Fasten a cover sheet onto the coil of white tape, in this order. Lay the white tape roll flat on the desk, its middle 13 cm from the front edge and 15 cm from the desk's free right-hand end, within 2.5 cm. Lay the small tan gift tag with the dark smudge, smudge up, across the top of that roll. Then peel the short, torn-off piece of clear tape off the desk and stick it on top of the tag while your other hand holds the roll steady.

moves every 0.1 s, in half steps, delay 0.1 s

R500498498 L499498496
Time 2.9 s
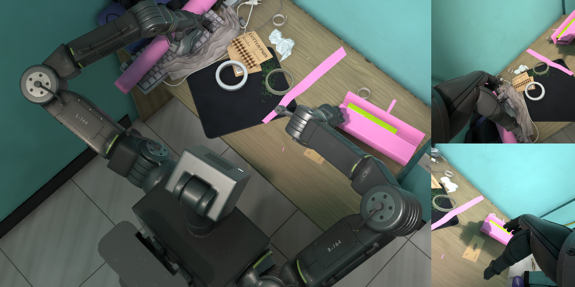C566 R556844414500600500571500571081t513490603i518589604m503590605r489590602l476588586e577775336 L471829472500600500429500430081t513510603i518411604m503411605r489410602l476412586e389800422

hold
Ri501500500r500491501l500498501
Rm501500500r500464495l502480506
Ri502500500m502500500r502446473l505455497
Rr502455456l506448474
Rl504466460
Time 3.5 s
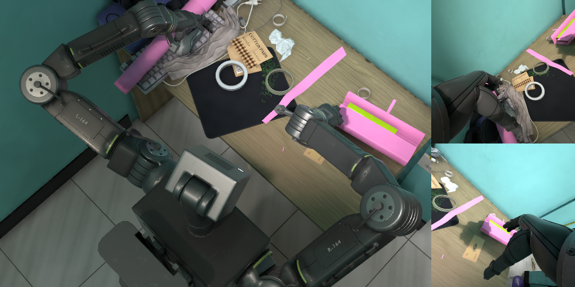C566 R556844414500600500571500571081t513490603i519589604m505590605r490544589l479555590e577775336 L471829472500600500429500430081t513510603i518411604m503411605r489410602l476412586e389800422

Rr501496480l502488467
Rl500499487
Rr500501496l500500496
Rr500501496l500501498 Lm500501500
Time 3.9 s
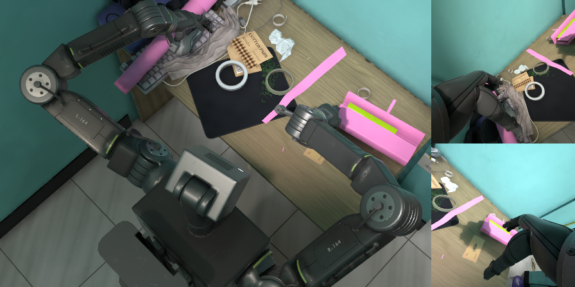C566 R556844414500600500571500571081t513489603i520589604m505590605r492533559l482532552e577775336 L471829472500600500429500430081t513510603i518411604m503411605r489410602l476412586e389800422

Rl500501498 Li498500500m500516499r500509501l500502501
Rr500500499 Li496500500m500537488r500536496l502520506
Li496500500m501548468r502554473l505545497
Li497500500m502537463r502545457l506552474
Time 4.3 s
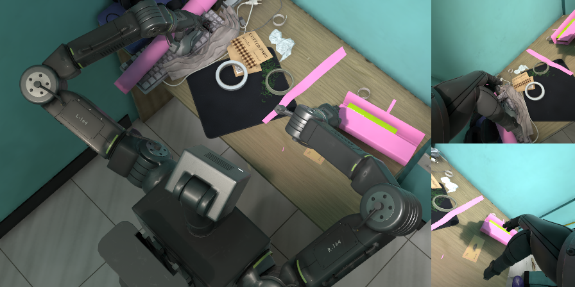C566 R556844414500600500571500571081t513489603i520589604m505590605r492534556l482533550e577775336 L471829472500600499429500430074t513510603i515411604m503437600r489433602l477423590e389800422

Lm502517472r502522461l504534460
Lr501504479l502512467
Lm500501494l500501487
Lm500500496l501500498
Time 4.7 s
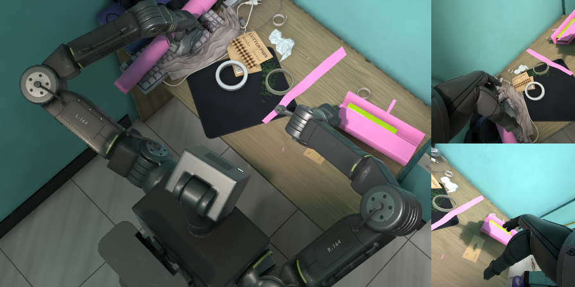C566 R556844414500600500571500571081t513489603i520589604m505590605r492534556l482533550e577775336 L471829472500600500429500430061t513511603i513411604m505463567r491467560l482468555e389800422

R497502496500500502500 Lr500500498l500500498
R486506498502502512500 Ll501500498
R466516501504508528500
R438524503506514550500 Lr500500499l500499499
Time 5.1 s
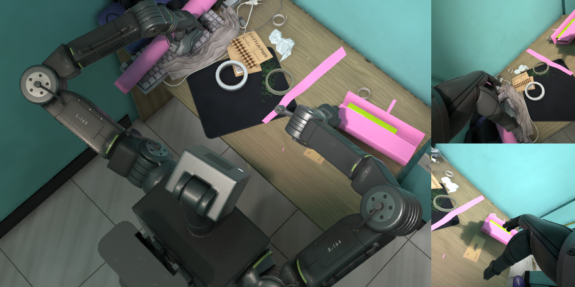C566 R555845414498600500571501570081t513489603i520589604m505590605r492534556l482533550e577775336 L471829472500600500429500430061t513511603i513411604m505463563r492467557l482468551e389800422

R410528506508522576500
R384520510505534600500e538562510
R364504513503546623500 Lr500499499
R355480516494558645500
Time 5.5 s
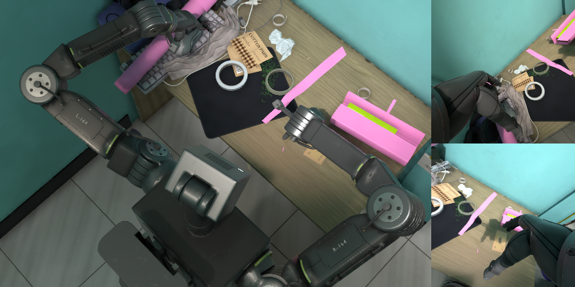C566 R537849416455589507573532560081t513489603i520589604m505590605r492534556l482533550e583785338 L471829472500600500429500430061t513511603i513411604m505463563r492467556l482467550e389800422

R360446522483572665500 L500498498
R387410529468584685500
R434378543450592702500
R495362557435594712500
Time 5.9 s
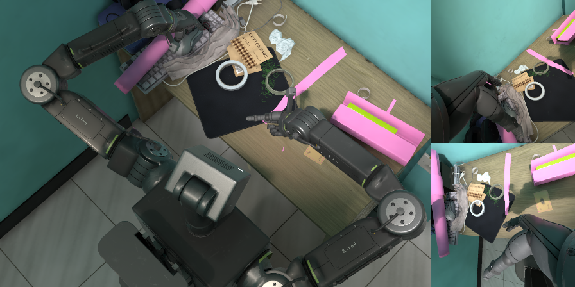C566 R515840420410533528541585534081t513489603i520589604m505590605r492534556l482533550e589799339 L471829472500600499429500430061t513511603i513411604m505463563r492466555l482467550e389800422

R553372571430586705500
R599400580433574684500e516614483
R625438586439564659500e506586489
R630476585442560636500e500558498
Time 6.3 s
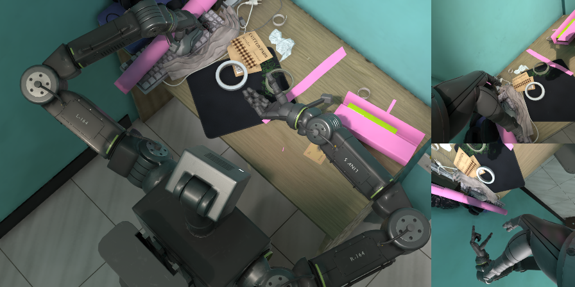C566 R519817433446459573441581502081t513489603i520589604m505590605r492534556l482533550e594820336 L471829472500600500429500430061t513511603i513411604m505463563r492466555l482467550e389800422

R624514580439558617500e497536505
R616550573435556603500e495526507
R609578562431554593500e494518511
R598602548426552586500e494516511
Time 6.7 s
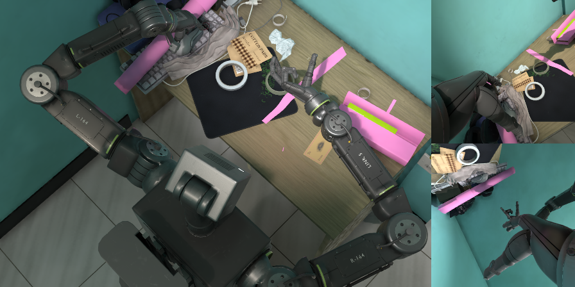C566 R541816448503471596403523510081t513489603i520589604m505590605r492534556l482533550e594827336 L471829472500600500429500430061t513511603i513411604m505463563r492466555l482467550e389800422

R586620531421548579500e494514511
R567632512418542573500e494512511
R546636495418536569500e494510511
R533630477419532563500e495506509
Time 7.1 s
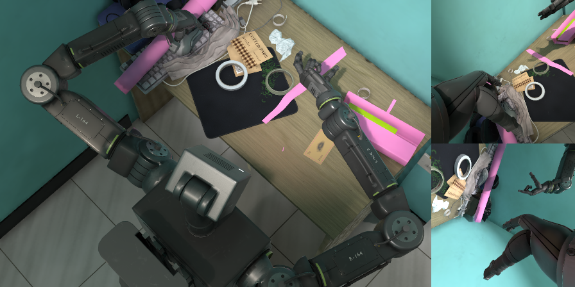C566 R558836455533523592408487536081t513489603i520589604m505590605r492534556l482533550e593829338 L471829472500600500429500430061t513511603i513411604m505463563r492466555l482467550e389800422

R534618458417530555500e498508502
R541602439418528547500e503508491
R543584423421522540500e506502487
R535564414428516533500e507504483
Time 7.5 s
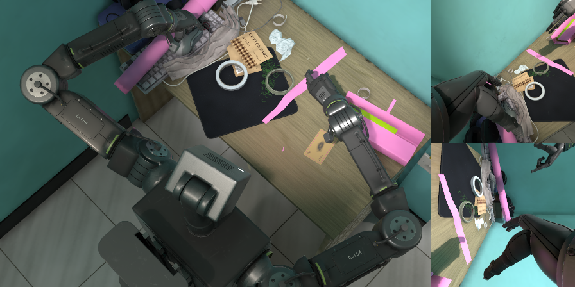C566 R565861447530576558424482563081t513489603i520589604m505590605r492534556l482533550e593831337 L471829472500600499429500430061t513511603i513411604m505463563r492466555l482467550e389800422

R523546415438508530500e507502483
R513530425447502526500
R505518441461500522500
R501510455472498516500
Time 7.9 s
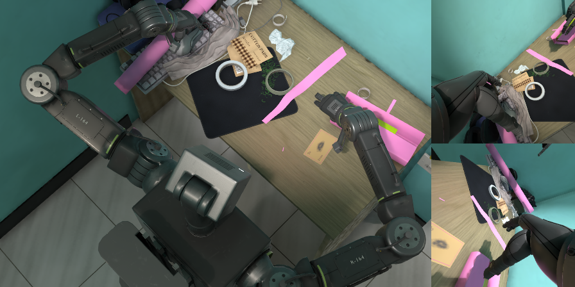C566 R569869435519594529429492570081t513489603i520589604m505590605r492534556l482533550e594831335 L471829472500600500429500430061t513511603i513411604m505463563r492466555l482467550e389800422

R500504472483498509500
hold
hold
hold
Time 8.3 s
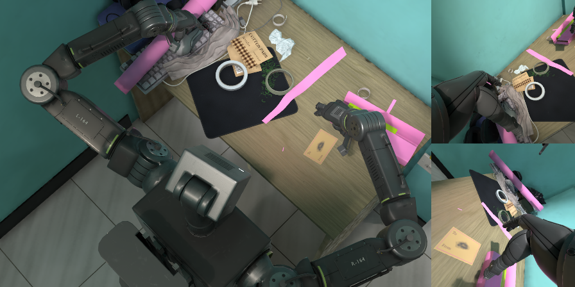C566 R568871429512598517429496570081t513489603i520589604m505590605r492534556l482533550e595831334 L471829472500600500429500430061t513511603i513411604m505463563r492466555l482467550e389800422

hold
hold
hold
R501498496
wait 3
R500500500t500502501i500495501m500498500 L504512499500502500500t500498501i500502501
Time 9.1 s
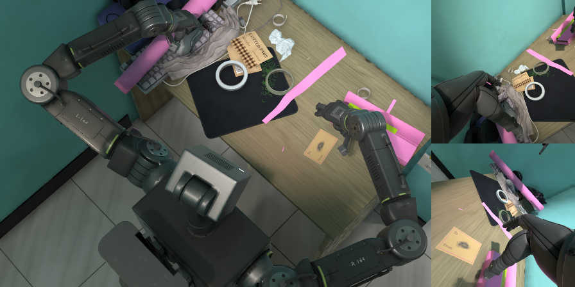C566 R569871428512598517429497570081t513489603i520589604m505590605r492534556l482533550e595831333 L471829472500600499429500430061t513511603i513411604m505463563r492466555l482467550e389800422

R500504502t500507501i500489501m500492500 L510530500500506500500t500493501i500507501
R503512504t500511501i500486501m500488500 L523562505500510500500t500488501i500511501
R505520507t500512501i500488500m500488500 L534588509502516500500t500488501i500512501
R507526509t500512500i500489500m500488500 L540610512502520500500i500508499
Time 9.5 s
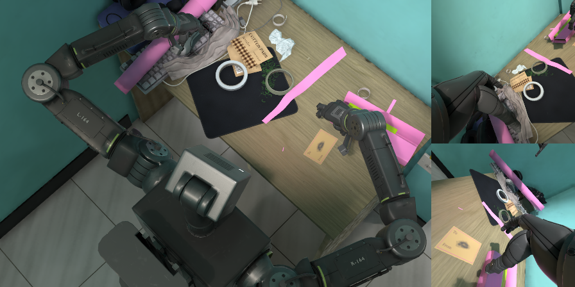C566 R569872429512598517429497570065t513500605i520575606m505579605r492534556l482533550e594832334 L474837473500600499425499433045t513501605i513423606m505463563r492466555l482467550e390802424

R508528511t500511500i500489500m500488500 L545620513502522500500i500509499
R508528511t500511500i500489500m500488500 L547626513500522500500t500497498i500510499
R508528511t500512500i500495500m500488500 L547628513500522500500t500492499i500512500
R510528511i500495500m500495500 L547628513500522500500t500490499i500505500
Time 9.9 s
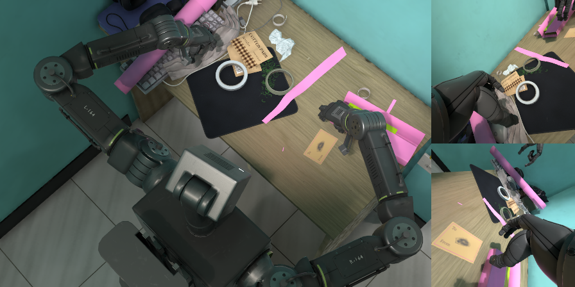C566 R570877431512598517429496570041t513511605i520563606m505566605r492534556l482533550e593834336 L481855475499600499418499442035t513495605i513433605m505463563r492466555l482467550e393808430

R510528511t500503500m500495500 L544626511502522500500t500489500i500504500
R508528511i500499500m500499500 L536618509502520500500t500497500i500504500
R508528511t500506499i500496499m500495499r500500499l501500499 L527606506502518500500t501486498i502517496m500500498r500500498l500500499
R507528509t500502500i500499500m500499500r500500499l501500500 L517580504502514498500t500498500i500501500m500500499r500501500l500501500
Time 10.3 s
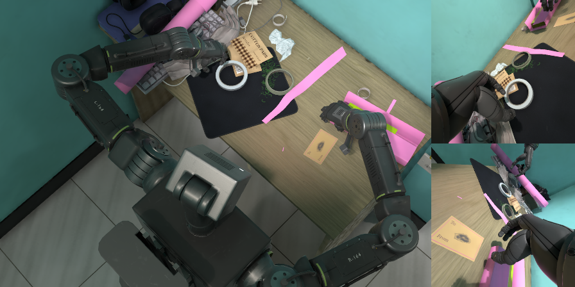C566 R572882434512598517429497570032t513516605i520561606m505560605r492534556l482533550e592837338 L488876478499600499412499453021t513485604i513439605m505463563r492466555l482467550e399819437

R507528507t500506499i500497499m500497499 L508554501502510498500t500493499i500506499r500501500
R507528505t500499500i500501500m500501500r500500501 Lt499503501i498492502m500500501r500500501l500500501
R505528503 L500510498
R504522501
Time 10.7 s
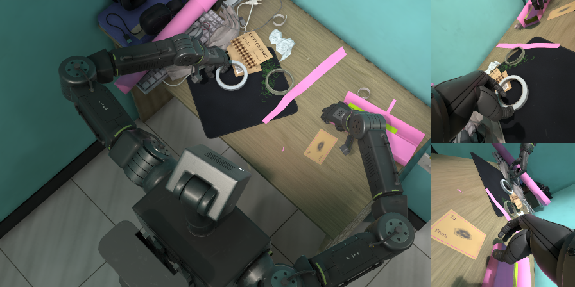C566 R573887435512598517429496570025t513521604i520559605m505558605r492534555l483533550e591840339 L489885478500600500409500458014t513480604i513443605m505463562r492467555l482467550e401825439

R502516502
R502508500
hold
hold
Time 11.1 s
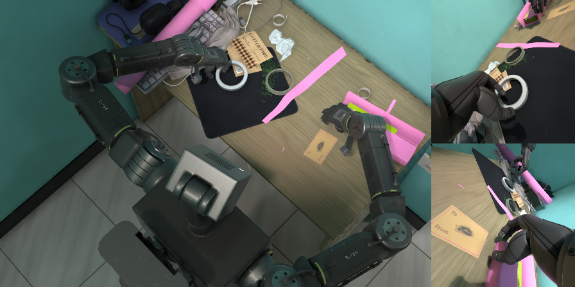C566 R573890436512598517429497570028t513519604i520559605m505559605r492534556l483533550e590842340 L489886479500600500409500458018t513482605i512440605m505463562r492466555l482467550e401825439

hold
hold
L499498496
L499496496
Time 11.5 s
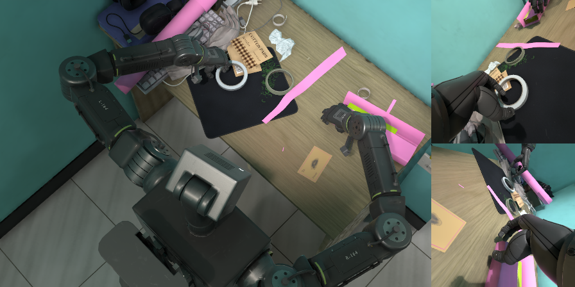C566 R573890436512598517429497570028t513519604i520559605m505559605r492534556l483533550e590842340 L489885479500600500409500458018t513482605i512440605m505463562r492466555l482467550e401825439

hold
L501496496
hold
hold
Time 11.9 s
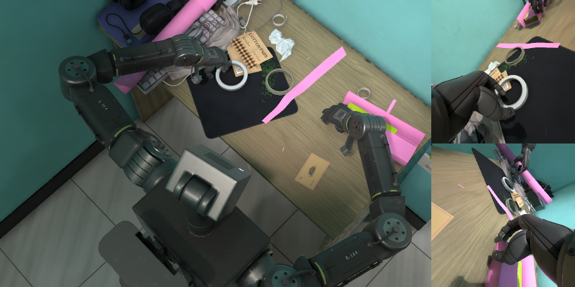C566 R573890436512598517429497570028t513519604i520559605m505559605r492534556l483533550e590842340 L489885478500600500409500458018t513482605i512440605m505463562r492466555l482467550e401825439

hold
R496498488498500502500
R490498477495500505500
R483498454489498508500e513494480
R474498435483496511500e518490471
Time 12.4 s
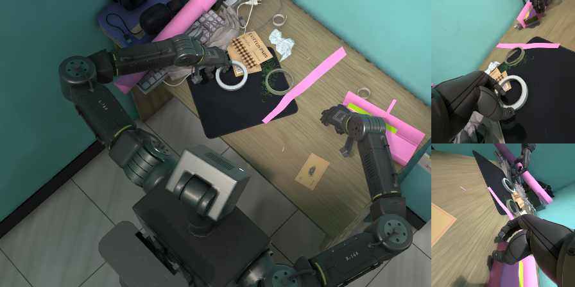C566 R572890433510598514429497570028t513519604i520559605m505559605r492534556l483533550e591841338 L489885478500600500409500458018t513482605i512440605m505463562r492466555l482467550e401825439

R470498424480496513500
R467498420478496516500
R474498433482496513500
R481498452485498510500
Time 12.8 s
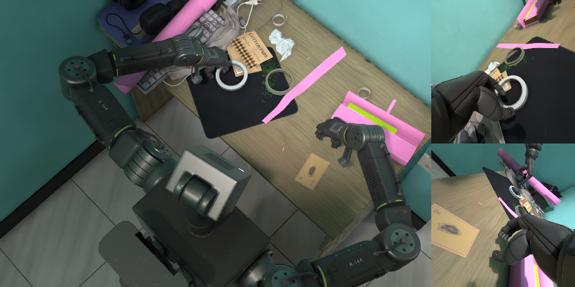C566 R567890422503600505428499569028t513519604i520559605m505559605r492534556l483533550e593840333 L489885478500600500409500458018t513482605i512440605m505463562r492466555l482467550e401825439

R490500471
hold
hold
hold
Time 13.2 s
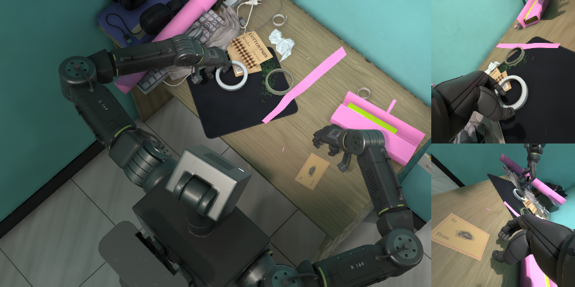C566 R566890417500600500427500569028t513519604i520559605m505559605r492534556l483533550e594840330 L489885478500600500409500458018t513482605i512440605m505463562r492466555l482467550e401825439

R500498498
hold
R500502498
R500508498
R500518498
R500530498
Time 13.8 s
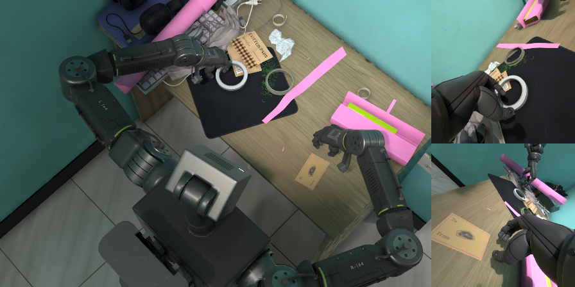C566 R566890417500600500427500569028t513519604i520559605m505559605r492534556l483533550e594841330 L489885478500600500409500458018t513482605i512440605m505463562r492466555l482467550e401825439

R500534498
R500532498
R500524498
R500516498
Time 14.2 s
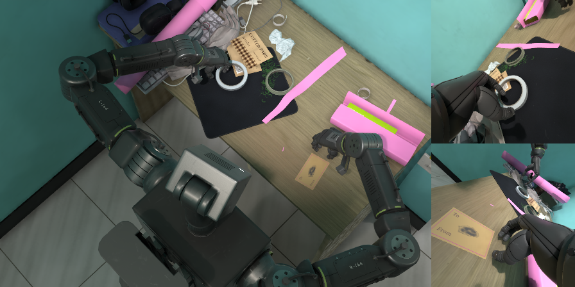C566 R566896417500600500427500569028t513519604i520559605m505559605r492534556l483533550e593843330 L489885478500600500409500458018t513482605i512440605m505463562r492466555l482467550e401825439

R500510498
hold
hold
hold
R497504492 L500504498
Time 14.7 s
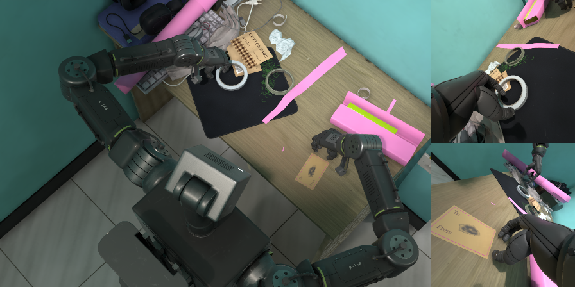C566 R566897417500600500427500569028t513519604i520559605m505559605r492534556l483533550e593844330 L489885478500600500409500458018t513482605i512440605m505463562r492466555l482467550e401825439

R494504485500504500500 L500510498
R488504472500510500500e512492472 L498520498
R481502458500516500500 L497528496
R478504449500524500500i501501501 L499532496
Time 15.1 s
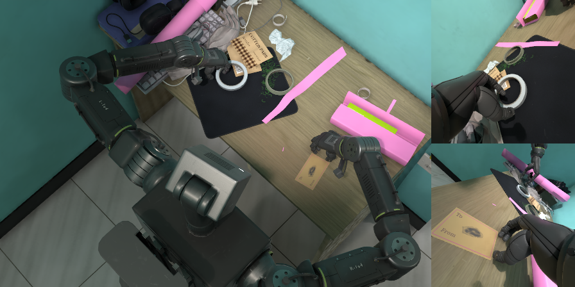C566 R564897415500600500430500571027t511519604i520559605m505559605r492534556l483533550e594844329 L489888478500600500409500458018t513482605i512440605m505463562r492466555l482467550e402825439

R475504445500528500500t502499501 L499534496
R471502446500524502500 L500530498
R466504447500518502500 L500526498
R462504449 L500518498
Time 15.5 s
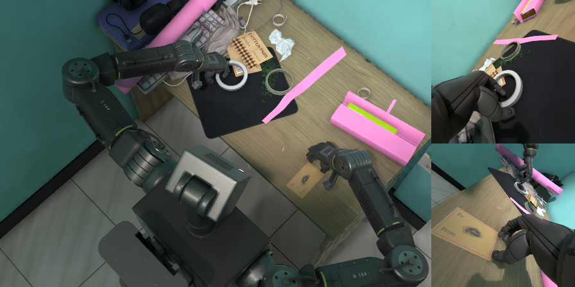C566 R560897406500600501441500581028t512519605i520560606m505559605r492534556l483533550e597842318 L489894478500600500409500458018t513482605i512440605m505463562r492466555l482467550e402828440

R458504452t501500500 L500512498
R459504456498502500500 L500506498
R464504461i500499500
R473504470t502499500
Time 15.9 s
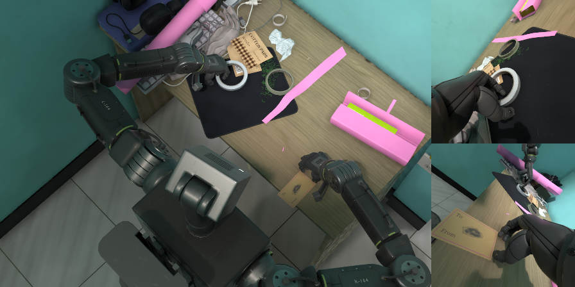C566 R554897400500600501443500582028t512520605i520560606m505559605r492534556l483533550e598842314 L489896478500600500409500458018t513482605i512440605m505463562r492466555l482467550e403829440

R483502480
R495496491
R502490498
R504486501
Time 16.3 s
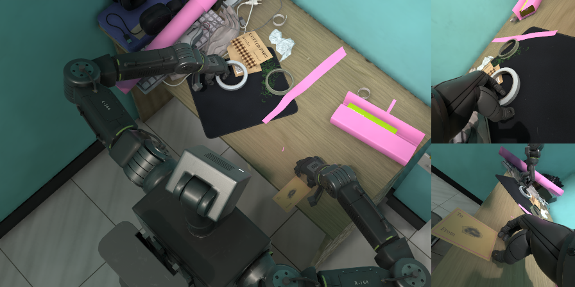C566 R551897397500600500443500582028t513519605i520559606m505559605r492534556l483533550e598843313 L489896478500600500409500458018t513482605i512440605m505463562r492466555l482467550e403829440

R502484502t499500500
hold
hold
hold
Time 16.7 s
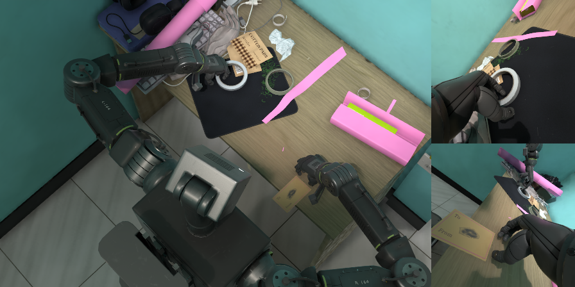C566 R552895398500600500443500582028t513519605i520559606m505559605r492534556l483533550e598842313 L489896478500600500409500458018t513482605i512440605m505463562r492466555l482467550e403829440

hold
R497494492t500495500i500505500m500505501 Lt500494500i500505500
R490490487t500490500i500511500m500511501
R478486475500496500500t500485500i500516499m500516500 Lt500494500i500506500
R464486463500492500500t500482500i500518500m500518500e504490487 Lt500495500i501506500
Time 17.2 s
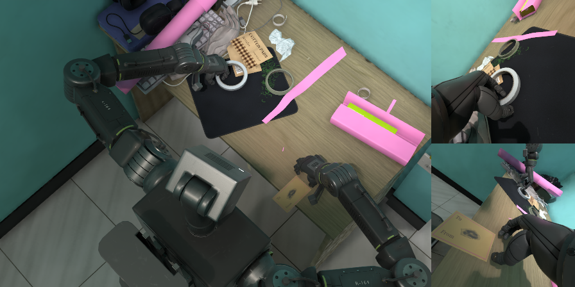C566 R551894397500600500443500582041t513513605i520566606m505566606r492534556l483533550e598841312 L489896478500600500409500458011t513477605i513444605m505463562r492466555l482467550e403829440

R452488451500488500500t500486500 Lt500496500i501506500
R443494442500486500500 Lt500496500i501506500
R440498438500484502500 Lt500495500i500506500
R442500440500484502500 Lt500495500i500506500
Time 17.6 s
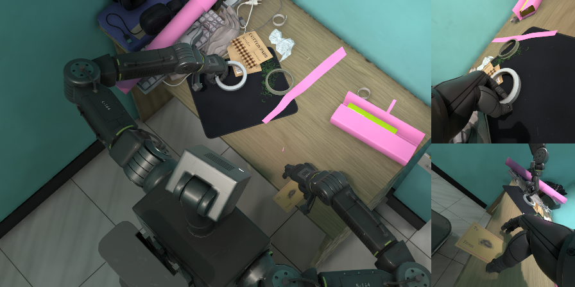C566 R543892389501600500438500578072t513497605i520582606m505581606r492534556l483533550e599840310 L489896478500600500409500458004t513473605i513450606m505463562r492466555l482467550e403829440

R454500452500488500500 Lt500498499i500503499
R467500467500490500500 Lt500494498i501507497m500500499r500500499l500500499
R481500481 Lt501489496i502511495m500500497r500500497l501500498
Lt501487495i502512495
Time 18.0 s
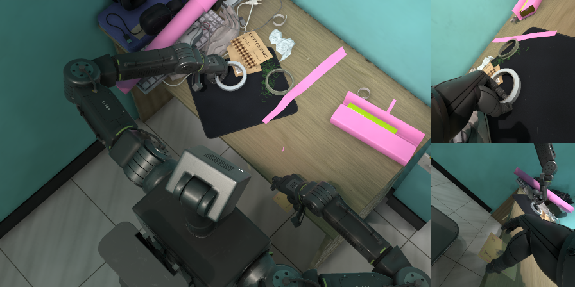C566 R536892382500600500433500574073t513496605i520582606m505582606r492534556l483533550e598842307 L489896478500600500409500458002t512472605i513452605m505463562r492466555l482467550e403829440

Lm500500497l501500498
Lm500500497r500500498l501500498
Lr500500498
Lm500500497r500500498l500500498
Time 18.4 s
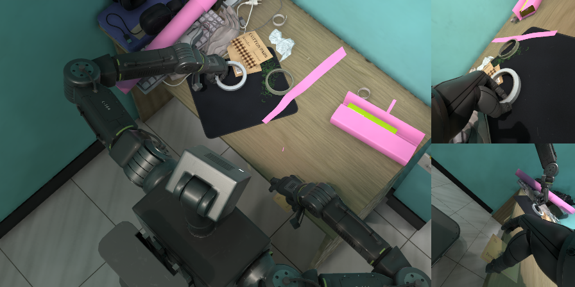C566 R535892381500600500432500573073t513496605i520582606m505582606r492534556l483533550e598842307 L489896478500600500409500458001t512471604i513452605m505463558r492466552l483467547e403829440

R500502498 L500496498
R500506498500502500500 L500490498t502488496m500500497r500500498l500500498
R500516498 L500480498
R502526498 L500470498
R502532498 L500460498m500499498r500499498l500499498
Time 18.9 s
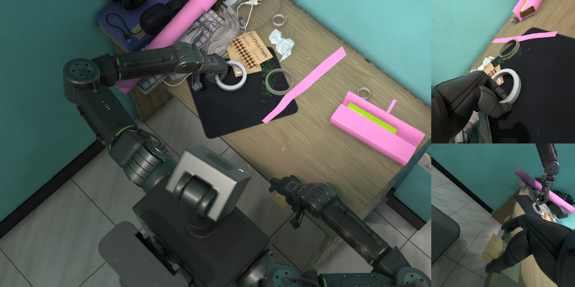C566 R535893381500600500432500574073t513496605i520582606m505582606r492534556l483533550e598843307 L489894478500600500409500458001t513471604i513452605m506463555r492467550l482467545e402828440

R500534498 L499456496
R500530498 L499460496
R500522498 L502468498
R500514498 L500478498r499499499l500499499
